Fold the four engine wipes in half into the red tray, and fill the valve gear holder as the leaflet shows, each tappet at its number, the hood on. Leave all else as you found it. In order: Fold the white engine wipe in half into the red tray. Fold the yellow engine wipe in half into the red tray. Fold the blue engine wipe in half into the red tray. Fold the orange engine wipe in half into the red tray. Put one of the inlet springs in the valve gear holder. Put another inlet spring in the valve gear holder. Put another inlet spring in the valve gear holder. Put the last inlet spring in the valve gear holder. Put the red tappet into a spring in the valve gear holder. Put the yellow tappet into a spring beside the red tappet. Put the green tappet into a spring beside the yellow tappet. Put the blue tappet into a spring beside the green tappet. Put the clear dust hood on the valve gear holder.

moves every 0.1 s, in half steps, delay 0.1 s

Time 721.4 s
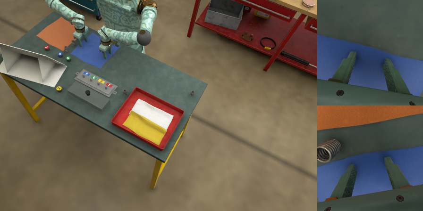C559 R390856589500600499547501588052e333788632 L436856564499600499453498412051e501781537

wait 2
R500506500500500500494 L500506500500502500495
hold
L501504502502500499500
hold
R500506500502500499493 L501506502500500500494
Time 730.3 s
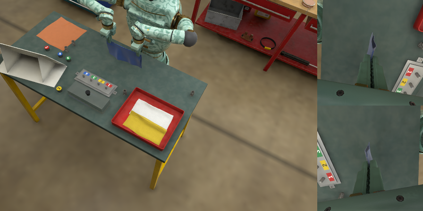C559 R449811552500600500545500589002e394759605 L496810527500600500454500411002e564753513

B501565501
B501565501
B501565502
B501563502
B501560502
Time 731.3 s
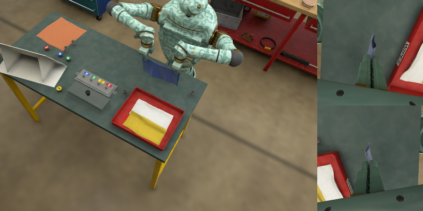C559 R508811519500600500544500590002e454759571 L556811495500600500455500411002e625754482

B501537501
B500532501
B500527501
B500521501
B500516500
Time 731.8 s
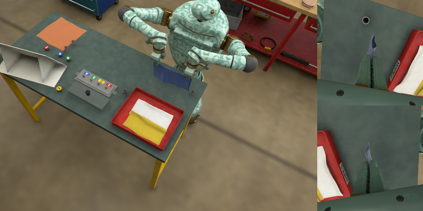C559 R524811510500600500544500590002e471759562 L572810487500600500456500410002e642754473

B500509500
hold
hold
hold
hold
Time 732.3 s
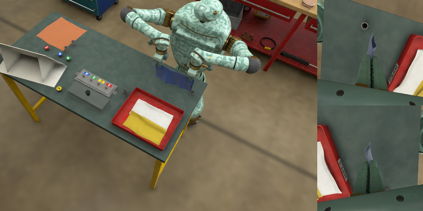C559 R527811509500600500544500590002e475759560 L575810485500600500456500410002e646754471

hold
hold
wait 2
R495500494498500501500 L494500492498500501500
R486500485495500503500 L485500483495500503500
R476500474493502504500 L477500471493502504500
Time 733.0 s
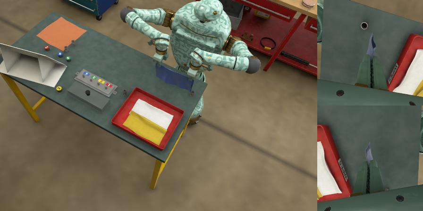C559 R527811508500600499544500590002e475759560 L574810485500600500456500410002e646754471

R470500466490502507500 L470500461489502505500
R464500458488502508500 L465502452487502506500
R461502452486502507500 L463502447486502507500
R459502449486502507500 L461502443484502508500
R461502448487502509500 L461502443484502508500
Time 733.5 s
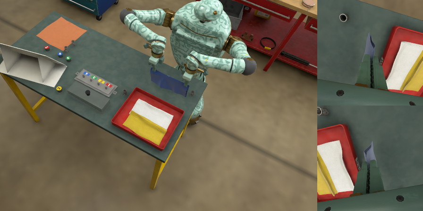C559 R518811498495599490545511588002e474762559 L566811473495599491454489412002e641756470

R462502445487502509500 L464504442486500507500
R463504443487500509500 L467504438487500506500
R464504440487500506500 L467504438487500506500
R464504440487500506500 L469506437485500505500
R465506439488500508500 L471506436485500505500
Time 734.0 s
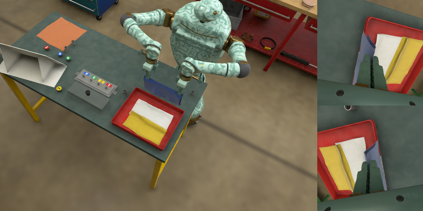C559 R508812482489597479545524586002e475767554 L555812458489597479455477414002e634761469

R467506438487500509500 L473506435487500506500
R467506438487500509500 L474508435487500506500
R467508438488502508500 L473510435486500507500
R466510441487502506500 L473508437486498507500
R467510443487500506500 L474510439487498504500
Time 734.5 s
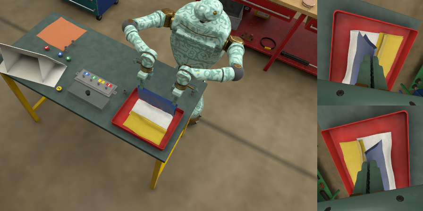C559 R500814465484594469543535583002e479772547 L546814440483594469456465417002e628768468

R468514444488500508500 L475514441488500504500
R469518446490500507500 L476518443488500504500
R472520452492500506500 L478522446491500504500
R473522460494502505500 L481522453491500504500
R479520470493502504500 L488518466
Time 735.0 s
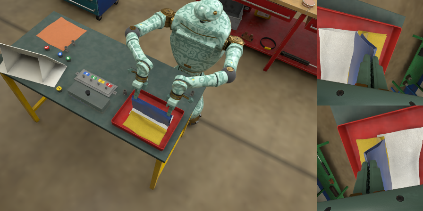C559 R492818449480590461541544580002e484779540 L538819425480590462458457420002e619775469

R484512481 L495512476494498501500
R489504492 L500504487
hold
hold
hold
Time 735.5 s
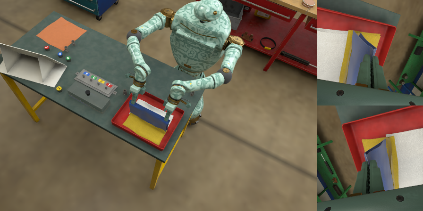C559 R489822444479589458541546578002e486782538 L536821420478588459459453422002e616778469

hold
R497502504 L506504499
R499506507 L507508501
R501512511 L509512505
R502516513 L511514508
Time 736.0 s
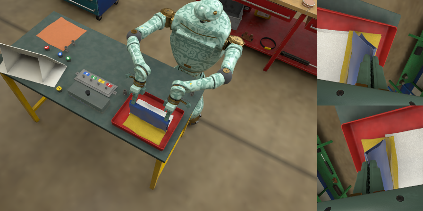C559 R490823444479588458541547578002e485782538 L536823420478588459459453422002e616779469

R504518516 L512518512
R505520520 L513520513e517498494
R507518523 L515518517
R508518525501500502500 L516516519
R508516525 L517516521
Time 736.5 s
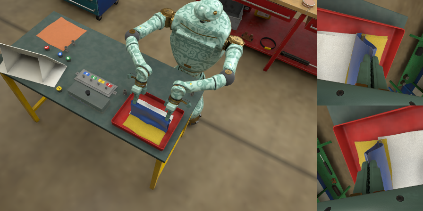C559 R492828448479588458541547578002e482784541 L538828424478588458459453422002e620779468

R508516525 L517516521
R509516527 L518516522
R510514529 L518514522
R510516529 L518516522
R509518527 L518516522
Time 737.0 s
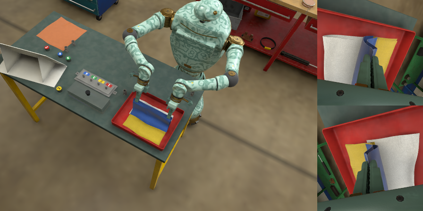C559 R495832455479588458541547578002e479786545 L541832430478588458459453422002e625780466

R508518525 L517518521
R507518523 L515520517
R506520521 L515522517
R506522521e492502511 L515522517
R506524521 L513524518
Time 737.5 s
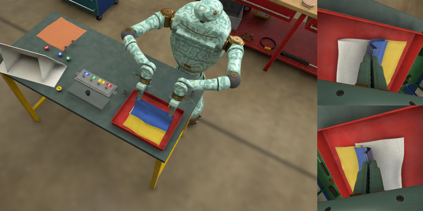C559 R498837460479588458541547578002e476788548 L544837436477588458459453422002e629781465

R506522521 L513524518
R507524523 L515522517
R509522522 L515522517
R509520522 L515522517
R506520521 L515520517
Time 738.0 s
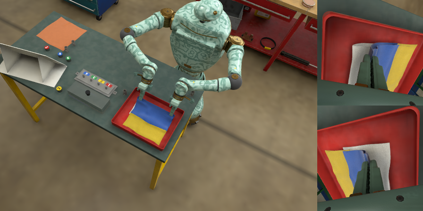C559 R501844466479588458541547578002e474790550 L547844441477588458459453422002e631784464

R506518521 L515516517
R505512520 L512512516
R504508516 L512510510
R504506512 L510506506
L508502503
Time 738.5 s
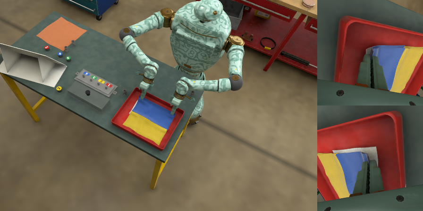C559 R503848470479588458541547578002e473792552 L549848446477588459459453422002e633785464

hold
R497500504 L504500498
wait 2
L504498500499500498500
R497498504500502500514 L504498500499500498514
R497496504 L504496498
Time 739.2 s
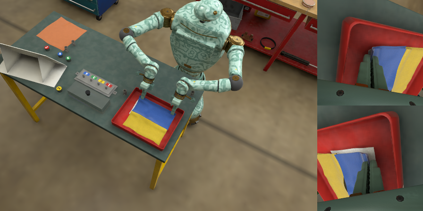C559 R503849470479588458541547579002e473792552 L549849446477588459459453422002e633785464

R501492502 L502492499
L501492502
R504490503 L502490504
R504486507 L504486507
R505480511500500500506 L506482513500500500506
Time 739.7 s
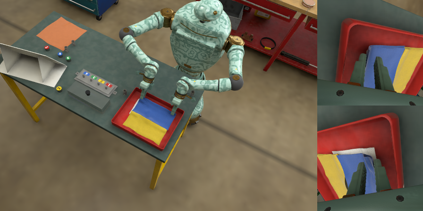C559 R503847471479588459541547578016e473791552 L550847446478588458459453422016e633784464

R507476514 L508476516
R509470518500500500504 L508468516500500500507
R509462518 L507462519
R512456521500500500505 L509454522502498499505
R517450530 L515450530
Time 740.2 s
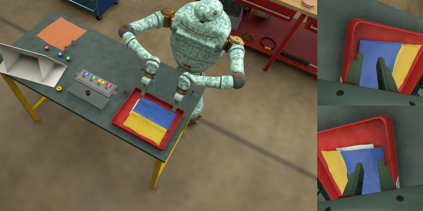C559 R505840475479588458541547578025e471787554 L552840450478588458459453422025e636779464

R524454539507500496505 L522454540505500497505
R530470548516500492500 L528470548516500492500e514460506
R536484551523500488505 L533484553523500488505e510468506
R541490556527500487500 L537490557527500487500
R545490560527500487505 L542490562527500487505
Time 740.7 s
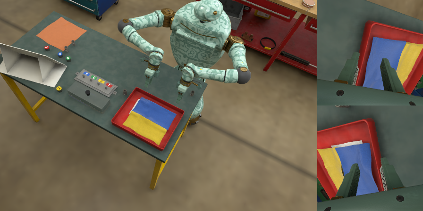C559 R511831486483593467543537582040e471778556 L559831461483593467457463418040e639770465

R550492565525500488500 L546492566527500487500
R554494569526500485504 L551492571527500487504
R560496571526500485500 L554494574527500487500
R557496566523500488503 L552496570523500488503
R547498555520500490500 L544498557518500491500
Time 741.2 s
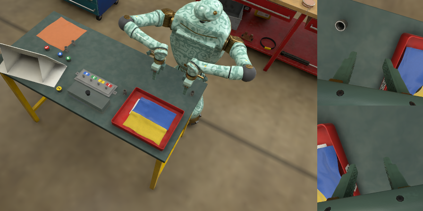C559 R525829504495599490546511588049e473771556 L572829479495599490454489412049e645765466

R532500538513500491500 L530500539514500493500
R515500517 L513500518
R504500504
hold
hold
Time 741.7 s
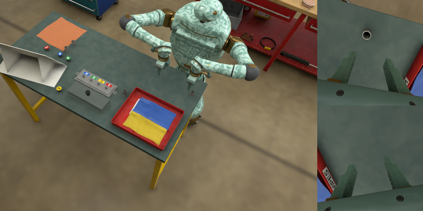C559 R532829512500600500547500589052e474770555 L579829487500600500454500411052e648764467

hold
B500497500
B500492500
B500488500
B500485500
B500481500
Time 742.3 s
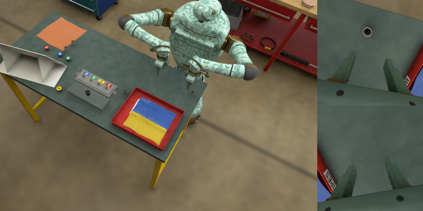C559 R529829513500600500546500589052e471770556 L576829489500600500453500411052e645764468

B500477500
B499473500
B499469500
B500465500
B500462500
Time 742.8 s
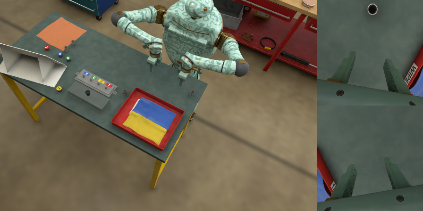C559 R517829519500600500547500589052e459770563 L564829495500600500453500411052e633764474

B499459500
B499456500
B500453500
B500450500
B499447500
